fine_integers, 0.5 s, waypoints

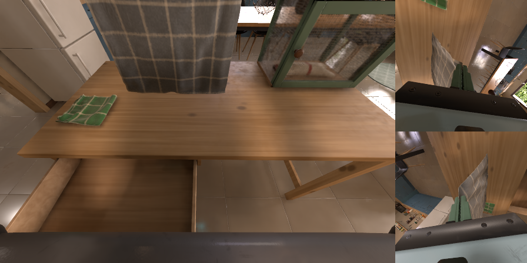R 622 -87 1238, 48 26 -84, -86 -1 -50, 2. L 618 235 1239, 54 -8 -84, 84 1 54, 2. Base. Head 0 52. Camera 223 -1 1190, 62 0 -79, 0 -100 0
62238,-8689,123758,-19003,17489,-2553,178,61825,23540,123917,18771,18588,4674,177,0,0,0,12,9068

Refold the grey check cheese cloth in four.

62190,-8601,123793,-19002,17482,-2576,134,61768,23655,123923,18770,18588,4660,207,970,-3009,-11,13,9066
